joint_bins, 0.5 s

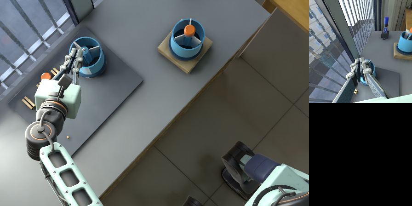R joints -59 69 -62 81 -2 44 -91, 680 38 996, 42 -72 -55, -86 -50 0, 2. Torso joints 377. Base. Camera 339 153 2144, 9 -14 -99, -75 -66 2

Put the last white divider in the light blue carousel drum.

130 128 129 132 127 121 127 0 128 128 128 128
